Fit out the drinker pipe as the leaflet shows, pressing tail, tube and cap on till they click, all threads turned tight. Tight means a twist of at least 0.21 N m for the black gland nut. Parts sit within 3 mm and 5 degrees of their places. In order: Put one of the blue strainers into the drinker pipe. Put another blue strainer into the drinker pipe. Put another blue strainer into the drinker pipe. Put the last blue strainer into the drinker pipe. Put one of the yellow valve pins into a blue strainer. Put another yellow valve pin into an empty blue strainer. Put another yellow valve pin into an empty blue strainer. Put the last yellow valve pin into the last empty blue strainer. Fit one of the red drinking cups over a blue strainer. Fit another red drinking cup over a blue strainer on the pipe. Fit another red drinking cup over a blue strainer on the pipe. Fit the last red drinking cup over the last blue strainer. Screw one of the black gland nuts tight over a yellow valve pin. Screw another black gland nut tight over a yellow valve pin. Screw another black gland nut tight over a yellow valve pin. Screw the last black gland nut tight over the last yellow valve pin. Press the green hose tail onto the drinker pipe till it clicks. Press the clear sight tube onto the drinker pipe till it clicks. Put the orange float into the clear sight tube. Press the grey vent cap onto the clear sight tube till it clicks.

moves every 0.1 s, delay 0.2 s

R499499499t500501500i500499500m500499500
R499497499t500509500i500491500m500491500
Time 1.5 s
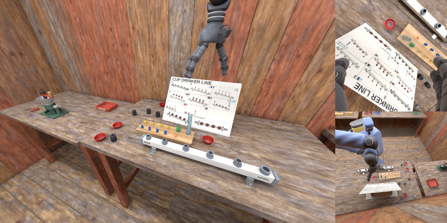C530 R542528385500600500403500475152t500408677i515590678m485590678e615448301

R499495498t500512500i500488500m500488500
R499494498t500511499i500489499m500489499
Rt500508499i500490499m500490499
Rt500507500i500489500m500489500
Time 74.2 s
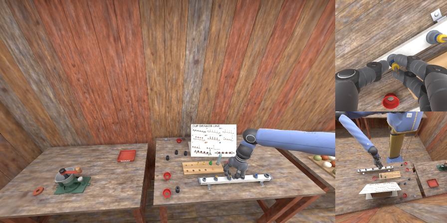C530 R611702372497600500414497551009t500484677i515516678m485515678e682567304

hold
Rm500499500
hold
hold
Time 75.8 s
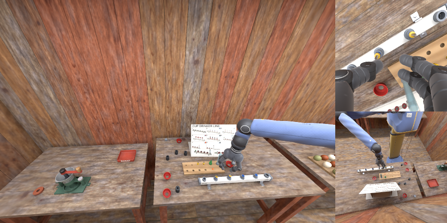C530 R600689379498600501414498551028t500474677i515525678m485524678e679565310

R452518530500500499500
R452518530
R454518529501500499500e455493553
R459518527e457493545
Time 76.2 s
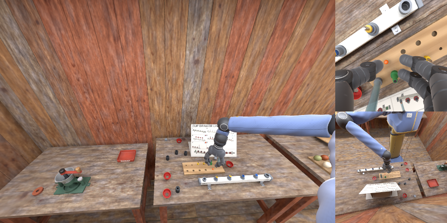C530 R578698393499600499414500551028t500474677i515525678m485524678e660567339

R466515523e464503535
R478515513
R488511507501500500500
R495506501
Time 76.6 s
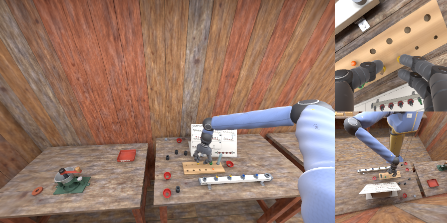C530 R564704402500600500414501551028t500474677i515525678m485524678e646564353

hold
hold
hold
R499506499t500505500i500495500m500495500
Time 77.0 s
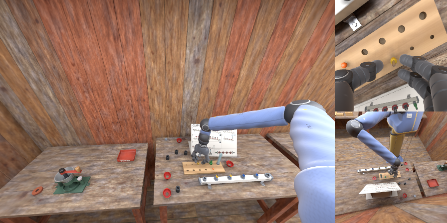C530 R562707404500600500414500551028t500474677i515525678m485524678e642566356

R499513499
R499516499t500505500m500495500
R499513499t500505500i500495500m500495500
R499508498t500505500i500495500m500495500
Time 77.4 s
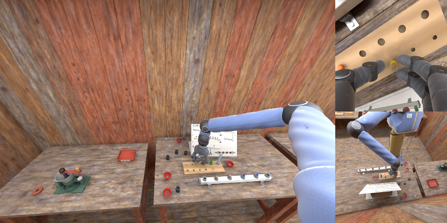C530 R562711404501600500414500551020t500478677i515521678m485521678e641567357

Rt500505500i500495500m500495500
Rt500505500i500495500m500495500
Rt500505500i500495500m500495500
Rt500505500i500495500m500495500
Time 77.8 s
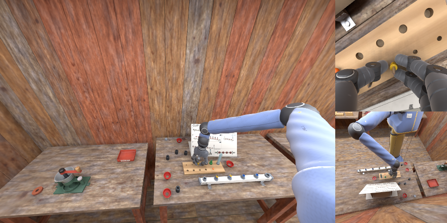C530 R562714404500600500414500551008t500484677i515515678m485514678e640570357

Rt500505500i500495500m500495500
Rt500499500i500500499m500494500
Rt500501499i500499499m500499499
hold
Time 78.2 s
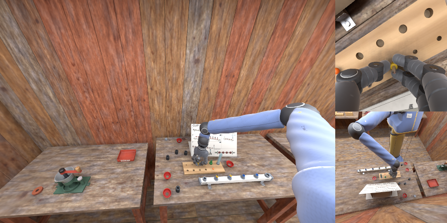C530 R562714404500600500414500551001t500487677i515511678m485511679e641570357

hold
hold
hold
R499493499
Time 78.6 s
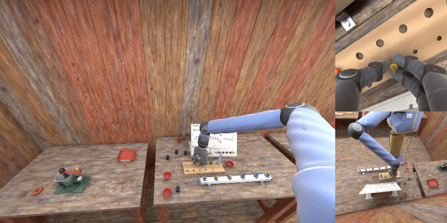C530 R562714404500600500414500551002t500487677i515512678m485511678e641570357

R500486499
R502479498
R506476495e509487493
R520474489
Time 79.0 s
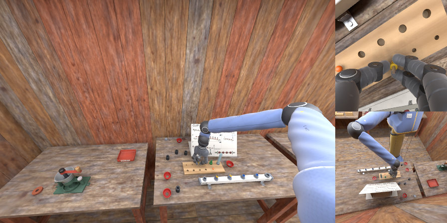C530 R562711404500600500414500551002t500487677i515512678m485511678e641569357

R535474484
R547480477
R554486474
R557490474e540499451
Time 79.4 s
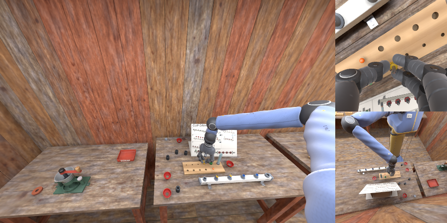C530 R573700399500600501414500551002t500487677i515512678m485511678e651563349

R557492474e538500449
R557493473e535503446
R557493473e534505445
R557493474e530505444
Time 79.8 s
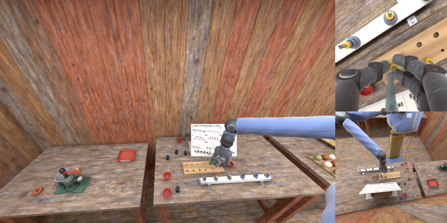C530 R597697389500600501414500551002t500487677i515512678m485511678e669563328

R556493474
R552494476
R545494479
R532495485
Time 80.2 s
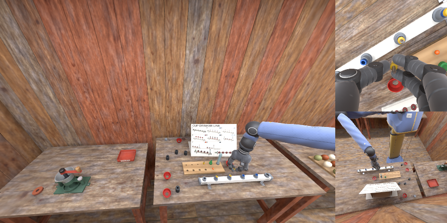C530 R625695378500600501414500551002t500487677i515512678m485511678e684566298

R519497490
R508498496
R502498498
hold
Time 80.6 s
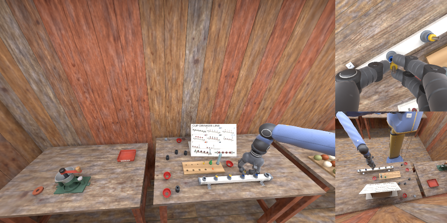C530 R635694374500600501414500551002t500487677i515512678m485511678e688567288

hold
R499499498499500501500
R499500499498500502500
R499502499
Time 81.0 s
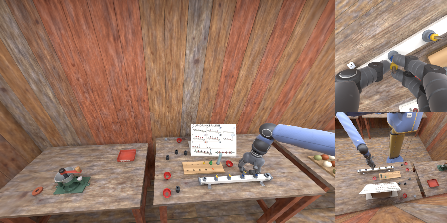C530 R635694373500600500414500551002t500487677i515512678m485511678e688567288

R499505499
R499506499
R499507499
R499509499
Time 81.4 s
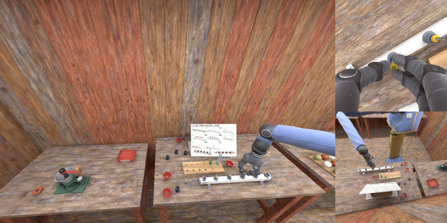C530 R635696373499600498414500551002t500487677i515512678m485511678e687567289

R499511499
R499507499
hold
hold
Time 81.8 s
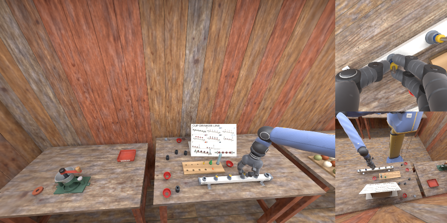C530 R635701374499600498414500551002t500487677i515512678m485511678e687567291

hold
hold
hold
Rt500499500i500501500m500501500
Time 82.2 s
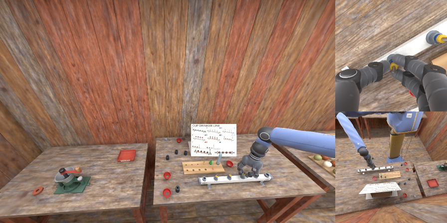C530 R635701374499600499414500551002t500487677i515512678m485511678e687567291

Rt500496500i500504500m500504500
Rt500494500i500506500m500506500
Ri500506500m500506500
hold
Ri500501500
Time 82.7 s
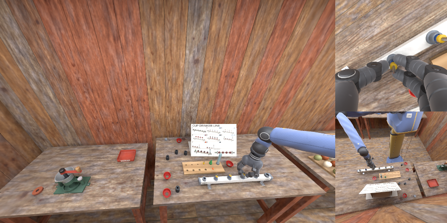C530 R635701374499600499414500551008t500484677i515515678m485514678e687567291

Rt500499500
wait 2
R499493498t500493500i500507500m500506500
R499487498
R499481499t500495500
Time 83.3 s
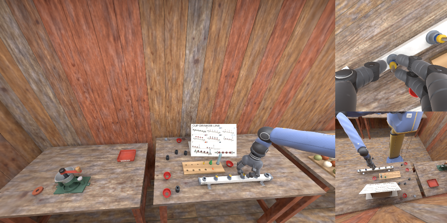C530 R635701374499600499414500551015t500480677i515518678m485518678e687567291

R498477500
R494474502m500501500
R488473505
R475478512500499500500
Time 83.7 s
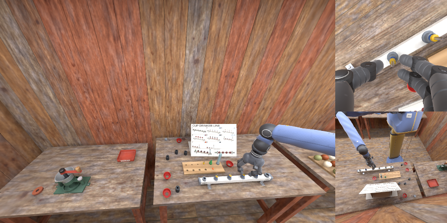C530 R635693374499600499414499551028t500474677i515525678m485524678e688567288

R463486519500498500500
R453495524
R448501527500498499500
R446505527
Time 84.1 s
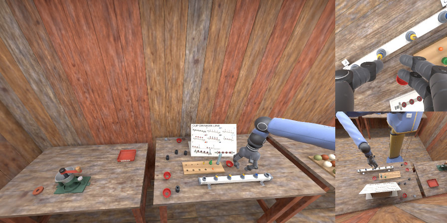C530 R625685379499600499413499550028t500474677i515525678m485524678e685566296

R447506527501498500500
R448508526501498500500
R447510526501498500500
R448516526501498500500
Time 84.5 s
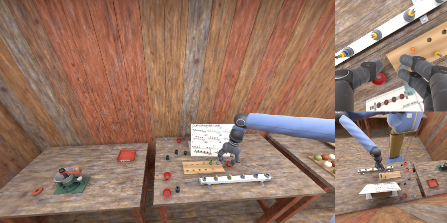C530 R600688391500600499412500547028t500474677i515525678m485524678e671564324

R452522524501498500500
R462528518501498500500
R474529512e470492533
R487525505501499500500e478489523
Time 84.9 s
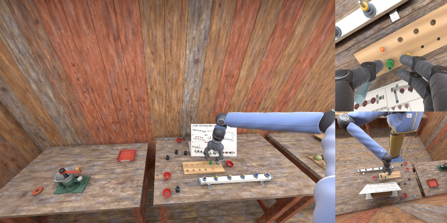C530 R579697402500600499411501545028t500474677i515525678m485524678e656568344

R495516503e489499511
R500509498
hold
R500498499
